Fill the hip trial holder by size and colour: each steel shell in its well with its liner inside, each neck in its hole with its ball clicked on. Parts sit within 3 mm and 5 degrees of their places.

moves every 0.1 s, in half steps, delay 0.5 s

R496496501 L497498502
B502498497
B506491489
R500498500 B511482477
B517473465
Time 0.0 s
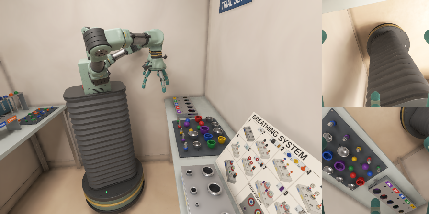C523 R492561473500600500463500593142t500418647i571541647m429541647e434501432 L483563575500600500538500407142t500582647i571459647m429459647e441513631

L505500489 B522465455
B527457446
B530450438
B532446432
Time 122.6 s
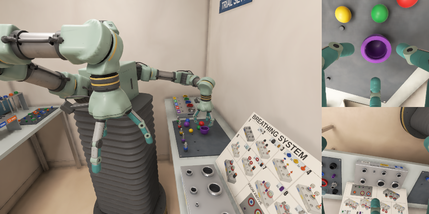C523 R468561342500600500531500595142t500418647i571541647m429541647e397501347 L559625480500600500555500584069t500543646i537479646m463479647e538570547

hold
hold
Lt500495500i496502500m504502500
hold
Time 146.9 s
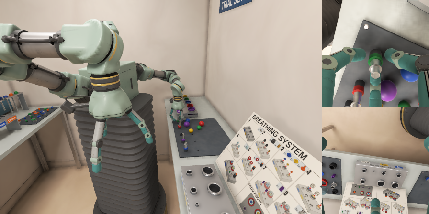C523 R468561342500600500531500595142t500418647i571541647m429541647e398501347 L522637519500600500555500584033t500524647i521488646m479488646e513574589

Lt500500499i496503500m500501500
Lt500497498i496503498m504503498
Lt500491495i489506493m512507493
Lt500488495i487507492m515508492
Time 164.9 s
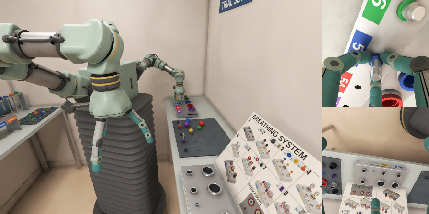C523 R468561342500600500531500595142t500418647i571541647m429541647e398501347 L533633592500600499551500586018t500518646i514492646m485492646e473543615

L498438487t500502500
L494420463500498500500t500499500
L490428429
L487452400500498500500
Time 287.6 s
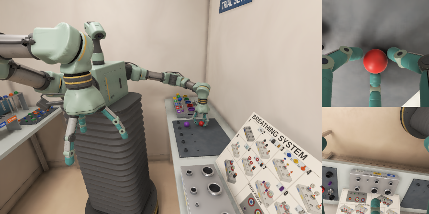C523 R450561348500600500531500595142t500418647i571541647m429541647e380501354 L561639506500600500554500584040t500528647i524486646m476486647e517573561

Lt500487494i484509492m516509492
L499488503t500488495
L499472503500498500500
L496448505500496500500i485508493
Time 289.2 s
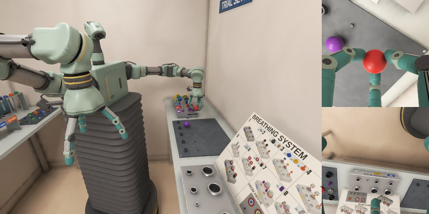C523 R450561348500600500531500595142t500418647i571541647m429541647e380501354 L554616523501600500545500589031t500523646i521488646m480488646e511560580

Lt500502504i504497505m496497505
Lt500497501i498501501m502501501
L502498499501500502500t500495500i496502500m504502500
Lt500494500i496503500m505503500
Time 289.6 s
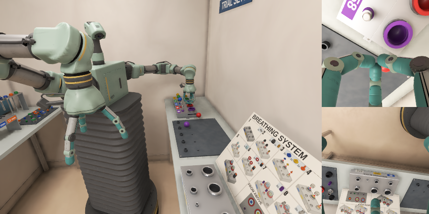C523 R450561348500600500531500595142t500418647i571541647m429541647e380501354 L545616546500600500539500592002t500511642i508496640m494497640e497558598

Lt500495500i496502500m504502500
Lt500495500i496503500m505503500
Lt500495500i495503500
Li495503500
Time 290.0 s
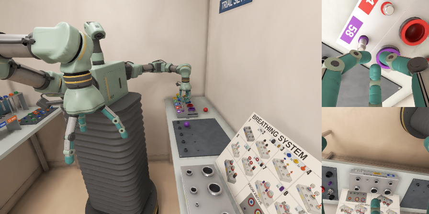C523 R450561349500600500531500595142t500418647i571541647m429541647e380501354 L540616556500600499536500593013t500514647i513492647m489494647e489556605

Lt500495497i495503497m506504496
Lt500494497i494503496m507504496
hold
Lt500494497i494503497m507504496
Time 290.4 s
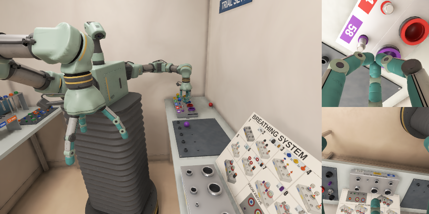C523 R450561348500600500531500595142t500418647i571541647m429541647e380501354 L541616556500600500536500593002t500508647i509495647m493496647e489557605

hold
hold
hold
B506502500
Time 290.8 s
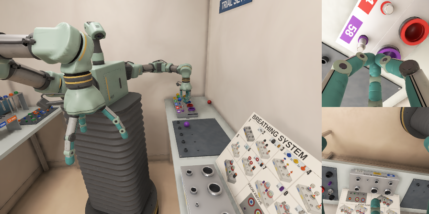C523 R450561348500600500531500595142t500418647i571541647m429541647e380501354 L541616556500600500536500593000t500507647i507496647m494496648e490557605

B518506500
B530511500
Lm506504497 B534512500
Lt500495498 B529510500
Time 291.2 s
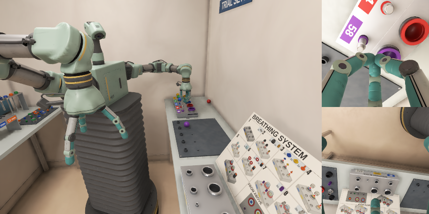C523 R450561348500600500531500595142t500418647i571541647m429541647e380501354 L541616556500600500536500593000t500507647i507496647m494496648e490557605

B516506500
Lm506503496
hold
Lt500496497
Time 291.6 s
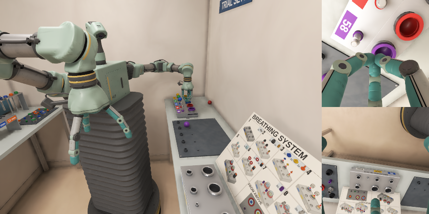C523 R455561348501600500531499595142t500418647i571541647m429541647e387501354 L546615556501600500536500593000t500507647i507496647m494496648e497557605

Li494504497
hold
hold
hold
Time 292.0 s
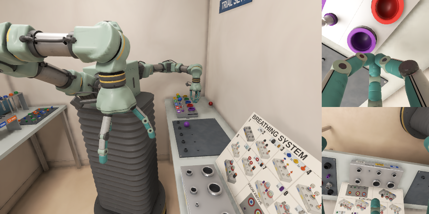C523 R468561349499600500531500595142t500418647i571541647m429541647e395501355 L558617556499600500536501593000t500507648i507496647m494496648e505556606

hold
hold
hold
hold
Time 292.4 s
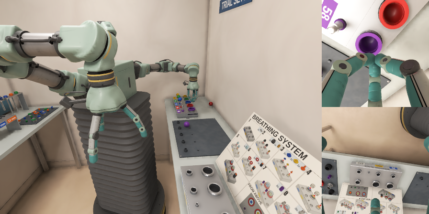C523 R465561349500600500531500595142t500418647i571541647m429541647e395501354 L555616556500600500536500593000t500507647i507496647m494496647e505557605

L513504518501502497500
L526508538500502493500t500501499i499501498m501500498
L542512568501504487500t500514500i510494499m489493500
L555514586500504483500t500523500i520488500m478487500
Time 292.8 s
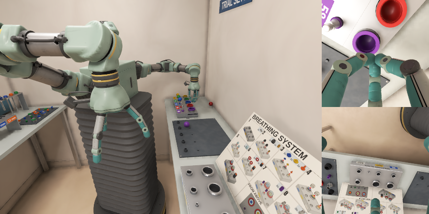C523 R465561349500600500531500595142t500418647i571541647m429541647e395501355 L556616556500600500536500593000t500507647i507496647m494496647e505556605

L561518599502506482500t500525500i522487500m477486500
L565520601504506481500t500516500i515491500m484491500
L567520600504506481500t500507500
L567520600502506479500t500501500
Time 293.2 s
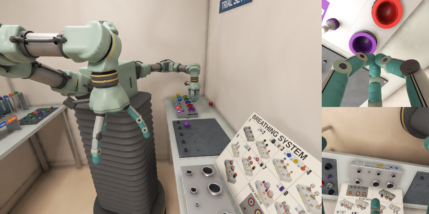C523 R466561349500600500531500595142t500418647i571541647m429541647e395501354 L558617559501600500537500593000t500508647i507496647m494496647e504556606

L565520601502506479500
R496498501 L565518601502506479500m500501500
L563518598502506482500t500499500
L560516590502506482500m501501500
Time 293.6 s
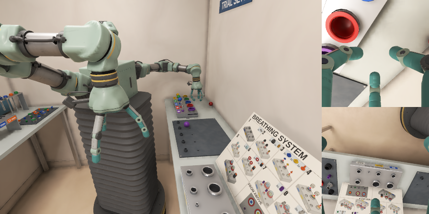C523 R465561349500600500531500595142t500418647i571541647m429541647e395501355 L569620576512599500539495592049t500534647i527484646m472483647e500556609

L548514573501506484500
L536510555504504488500
L519504531
L506500513502500496500
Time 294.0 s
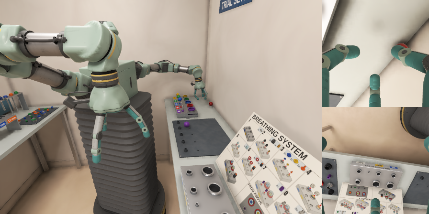C523 R465561349500600500531500595142t500418647i571541647m429541647e395501355 L582624594524597501542489590054t500535647i530483646m470482647e499558609

L498496501
hold
hold
hold
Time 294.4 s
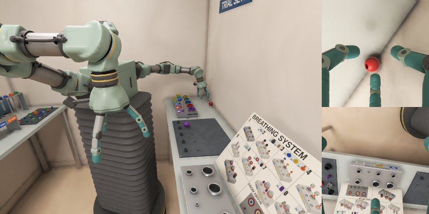C523 R465561349500600500531500595142t500418647i571541647m429541647e395501355 L592627608532595501544484588053t500534647i530483646m470483647e502561606

hold
L499496498
L498496497
hold
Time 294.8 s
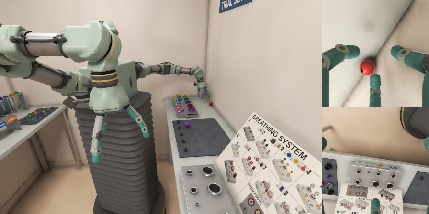C523 R465561349500600500531500595142t500418647i571541647m429541647e395501355 L593628610534594502544483588053t500534647i530483646m471483647e503561606

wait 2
L499498481
L501500463499500498500
L502504443
L502504436
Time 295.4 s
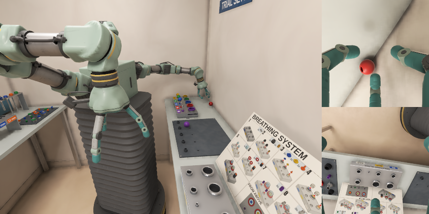C523 R465561349500600500531500595142t500418647i571541647m429541647e395501355 L593628610534594502544483588052t500534647i530483646m471483647e503561606

L501504438499500498500
R497498499 L500502451
L499500471
hold
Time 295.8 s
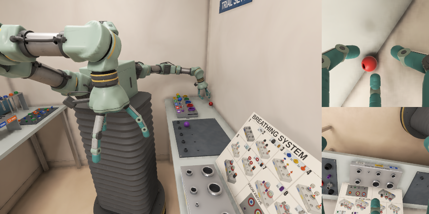C523 R465561349500600500531500595142t500418647i571541647m429541647e395501355 L593628606534594501544483588052t500534647i530483646m471483647e503561606

hold
hold
hold
hold
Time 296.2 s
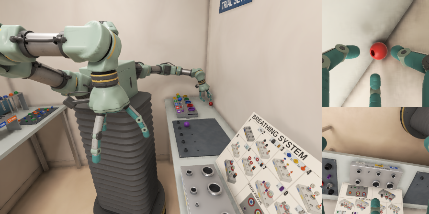C523 R465561349500600500531500595142t500418647i571541647m429541647e395501355 L594629596535594501543483588052t500534647i530483646m471483647e504562605

Li497502501
hold
Li497502501
Li497502501
Li496502501
Li495503500
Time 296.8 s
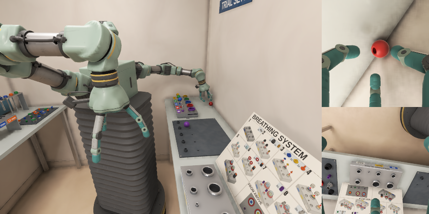C523 R465561349500600500531500595142t500418647i571541647m429541647e395501355 L594629595535594501544483588052t500534647i530483646m471483647e504562605

Li495503499
Li494503499
Li494503499
hold
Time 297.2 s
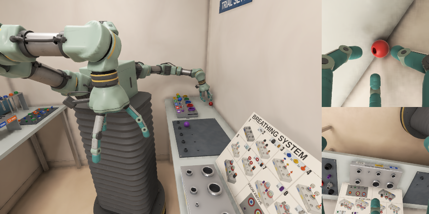C523 R465561349500600500531500595142t500418647i571541647m429541647e395501355 L594629595535594501544483588050t500534647i526485648m471483647e504562605

hold
hold
L498500501
L500504500
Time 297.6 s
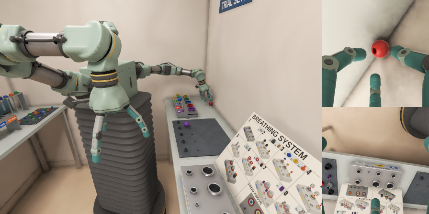C523 R465561349500600500531500595142t500418647i571541647m429541647e395501355 L594629595535594501544483588045t500534647i520489647m471483647e504562605

L501508502
L503510501
L501510502
L503510501
L503510501
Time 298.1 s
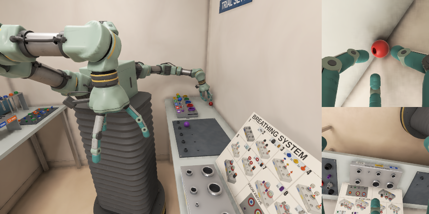C523 R465561349500600500531500595142t500418647i571541647m429541647e395501355 L594629595535594501544483588042t500534647i516490647m471483647e504562605

L503510501
L503510501
L503510501
L503510501
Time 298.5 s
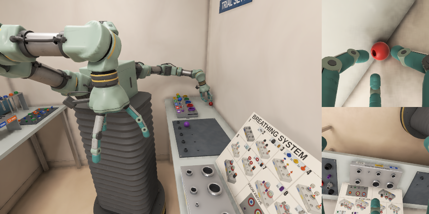C523 R465561349500600500531500595142t500418647i571541647m429541647e395501355 L594632595535594501544483588042t500534647i516490647m471483647e505563604

L502510499
L502508499
L503508501
L503510501
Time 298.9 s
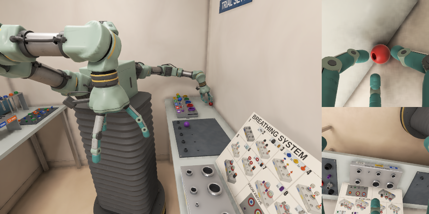C523 R465561349500600500531500595142t500418647i571541647m429541647e395501355 L595634595535594501544483588042t500534647i516490647m471483647e506565603

L503510501
L502510499
L503510501
L503510498
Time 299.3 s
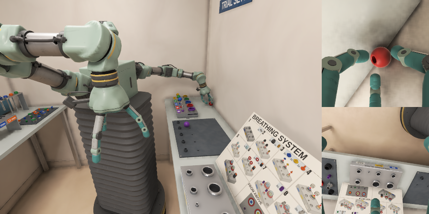C523 R465561349500600500531500595142t500418647i571541647m429541647e395501355 L596636595535594501544483588042t500534647i516490647m471483647e507566602

L504508499
L502504499
hold
hold
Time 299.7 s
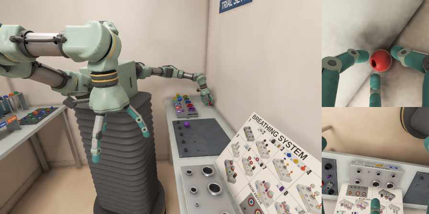C523 R465561349500600500531500595142t500418647i571541647m429541647e395501355 L597639595535594501544483588042t500534647i516490647m471483647e508567601

hold
hold
hold
Lt500495500i495503500m505503500
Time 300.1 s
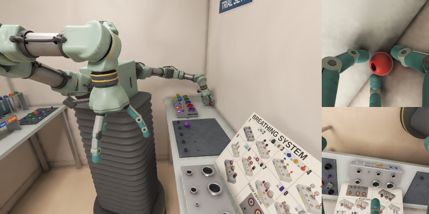C523 R465561349500600500531500595142t500418647i571541647m429541647e395501355 L598641595535594501544483588042t500534647i516490647m471483647e509569600

hold
Lt500495500i495503500m505503500
Lt500495500i495503500m505503500
Lt500495500i499501500m505503500
Lt500497499i496503498m504502499
Lt500494497i491506494m509505496
